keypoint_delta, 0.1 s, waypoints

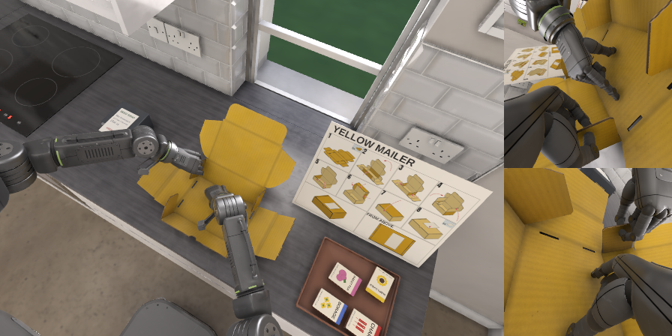R -79 836 337, 0 100 1, -45 -1 89, 64, tips 12 -13 101, 13 91 103, 5 37 63, -8 34 55, -18 33 50. L -137 783 434, 20 92 33, -91 5 41, 0, tips 13 -31 90, 16 -42 91, 5 -37 53, -8 -35 48, -18 -35 44. Base. Camera 844, 5 87 49, 100 -5 0

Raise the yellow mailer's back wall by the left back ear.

R500512500502499492499502500t504499499i502503499m500500499r500500501l500500500 L488516478501499500501499500t505481488i504518485m500500500r500499499l500500500 B500500500
